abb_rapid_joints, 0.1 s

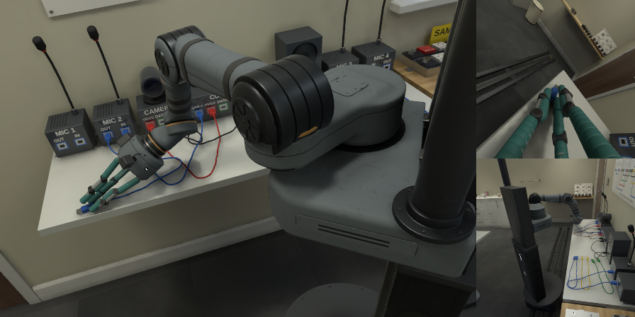R joints -60 93 87 74 -71 -73 132, 649 120 783, 59 67 -45, 29 35 89, 19. Torso joints 765. Base. Camera 0 520 1389, 38 -68 -63, -91 -40 -11
MoveAbsJ [-60.3,92.8,86.6,73.7,-71.4,-72.7,131.8], vmax, fine, tool0;
g_MoveTo 19.2;
Set_torso [765.1];
Set_base [0.0,0.0,0.0];

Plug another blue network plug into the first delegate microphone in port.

MoveAbsJ [-62.9,95.5,82.0,78.3,-70.1,-72.0,131.5], vmax, fine, tool0;
g_MoveTo 8.8;
